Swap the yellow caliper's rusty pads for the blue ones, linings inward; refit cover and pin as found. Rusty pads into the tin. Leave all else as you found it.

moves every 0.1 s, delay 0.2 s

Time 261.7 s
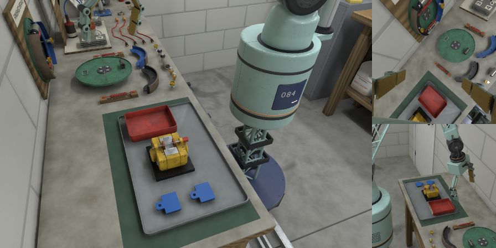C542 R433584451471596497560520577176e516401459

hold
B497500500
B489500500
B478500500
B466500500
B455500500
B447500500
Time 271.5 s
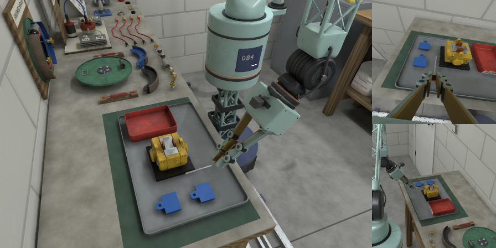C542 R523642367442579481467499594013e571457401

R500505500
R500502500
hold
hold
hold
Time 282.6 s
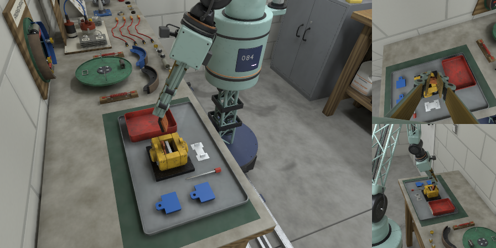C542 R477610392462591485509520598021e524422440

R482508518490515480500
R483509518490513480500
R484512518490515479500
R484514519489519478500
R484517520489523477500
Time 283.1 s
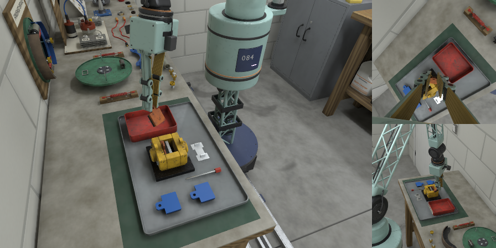C542 R468614401491597476547525585021e500421454

R483518520488526477500
R483523520489527477500
R483528521490526479500
R485529519492521482500
R490525514496514489500
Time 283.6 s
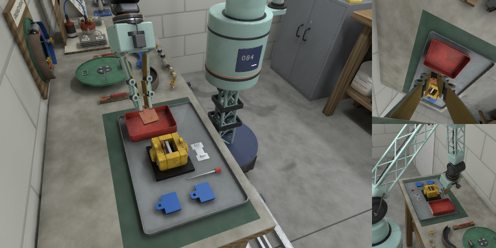C542 R460622411514589456584513553021e470433465

R495518508499506495500
R499510503501502499500
R500505501
hold
hold
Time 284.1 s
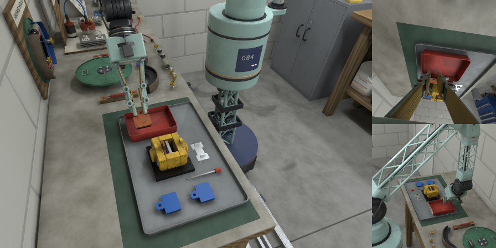C542 R455633417519582446594500533021e452447470

hold
R500506500
R500514499
R500521499
R500522500
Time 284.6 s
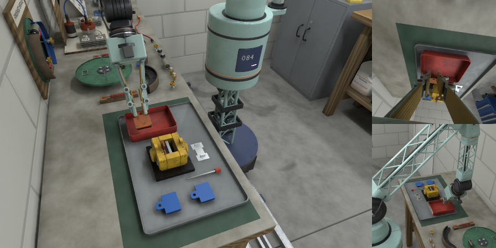C542 R455634417519582446594500533021e451448469

R500519501
R500515500
R501509500
R500505500
hold
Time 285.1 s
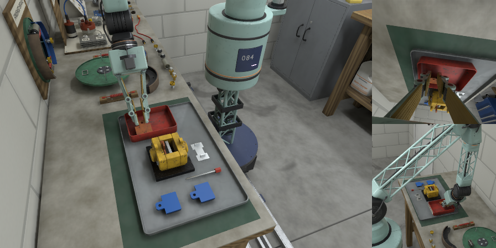C542 R455644417519582446594500533021e445457466

hold
hold
R500501500500500500514
hold
hold
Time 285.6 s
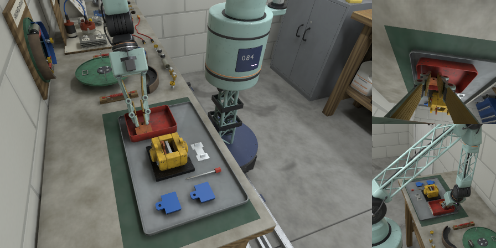C542 R455646417519582446594500533021e445458465

hold
hold
hold
R500491500
R500477500
R503467496501496503500
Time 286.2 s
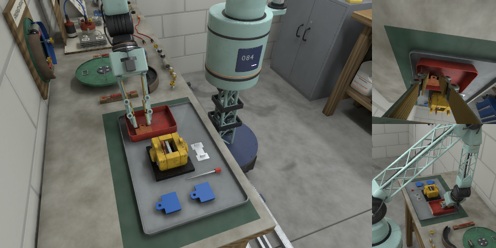C542 R455646417519582446594500533036e444459465

R508466487504488508500
R513471478507481514500
R515477475510476519500
R515482477512474521500
R514486478513474522500
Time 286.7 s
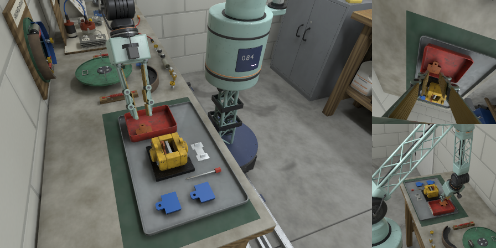C542 R459631411517587454586510550036e459443464

R514487480513476522500
R514489481513480522500
R513491482511484521500
R512493482510487520500
R512494484509489518500
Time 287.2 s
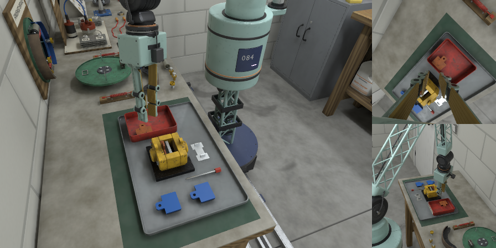C542 R466624401496597477552521583036e489430450

R513495484509487519500
R513496484510483521500
R515496481511478523500
R517497478511475525500
R519499475511473526500
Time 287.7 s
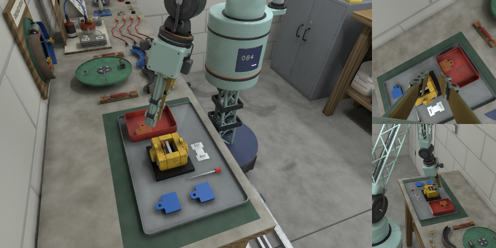C542 R472621393468594488521519596036e512429436

R523502469509472527500
R521508469507475524500
R513517475504483515500
R502522485502492507500
R495521493
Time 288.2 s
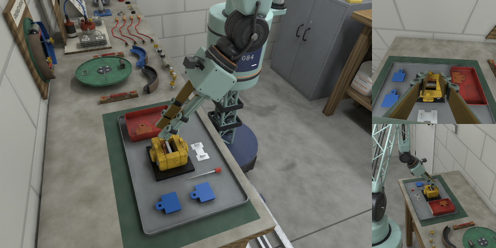C542 R482622379439577481472502596036e536439417

R496516497
R497509500
R498504500
hold
hold
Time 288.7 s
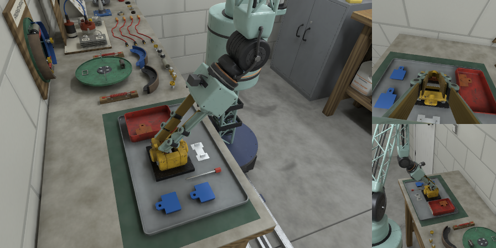C542 R481630376437575479469499595036e537450408

hold
R500500500500500500464
hold
hold
hold
hold
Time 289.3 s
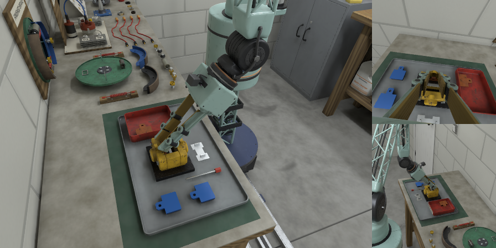C542 R481630376437575479468500595024e537450408

hold
R500496500
R500487500
R500477500
R501468501
R499467506500502498500
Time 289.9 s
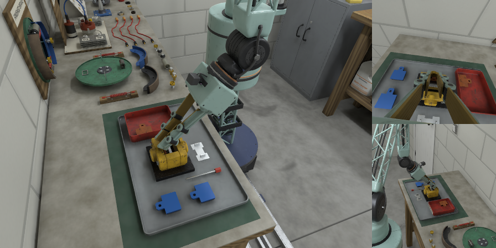C542 R481628376437575479468500595021e537448409

R496473518499506494500
R493485529497511488500
R491495535495516481500
R490501535493520475500
R490505532493522473500
